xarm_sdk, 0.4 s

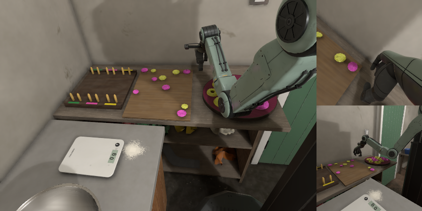R 318 -596 66, 0 0 -100, 20 -98 0, 30, tips 21 23 129, 22 90 130, 7 53 89, -13 48 79. Base. Camera 251 389 642, 24 -72 -66, -97 -25 -8
arm.set_servo_cartesian([317.7, -596.4, 65.6, -179.8, 0.0, 11.4])
arm.set_gripper_position(220)
arm.move_thumb(21.5, 22.5, 128.8)
arm.move_index(22.1, 90.0, 130.3)
arm.move_middle(7.5, 52.9, 89.1)
arm.move_ring(-13.3, 48.2, 79.4)
base.move(0.0, 0.0, 0.0)

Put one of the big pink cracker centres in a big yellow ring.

arm.set_servo_cartesian([380.0, -607.6, 41.1, -180.1, -0.2, 11.5])
arm.move_thumb(21.9, 22.3, 129.6)
arm.move_index(22.1, 90.1, 130.2)
arm.move_middle(7.5, 52.9, 89.2)
arm.move_ring(-13.3, 48.1, 79.8)
base.move(0.0, 0.1, 0.0)
